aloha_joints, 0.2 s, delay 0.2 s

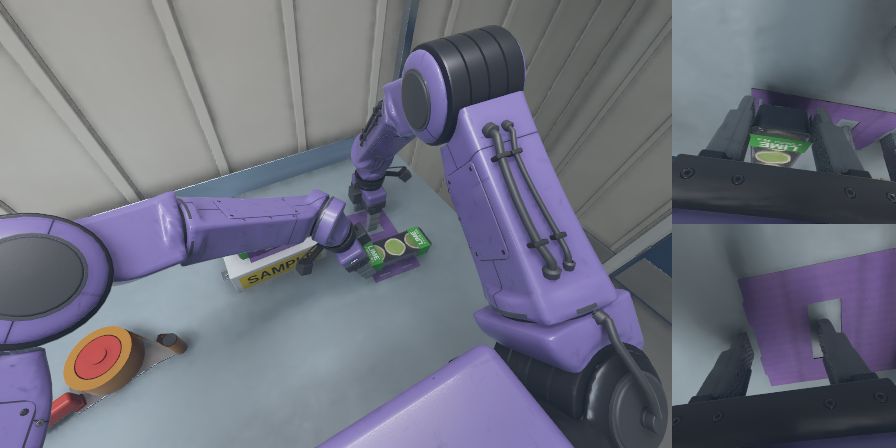R joints 128 3 -11 91 22 -44 -92, 532 -336 12, 0 0 -100, -100 9 0, 66. L joints 115 -20 54 77 132 39 143, 398 -243 52, -3 -43 -90, 100 -8 0, 57. Torso joints 745. Base. Camera 117 -35 605, 56 -29 -78, -46 -89 0
[2.002, -0.345, 0.949, 1.342, 2.308, 0.684, 2.489, 0.61, 2.241, 0.058, -0.196, 1.592, 0.387, -0.774, -1.599, 0.70, 0.745, 0.000, 0.000, 0.000]

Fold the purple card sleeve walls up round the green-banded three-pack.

[1.939, -0.367, 0.906, 1.333, 2.293, 0.608, 2.516, 0.43, 2.240, 0.058, -0.196, 1.590, 0.387, -0.776, -1.597, 0.53, 0.745, 0.000, 0.000, 0.000]
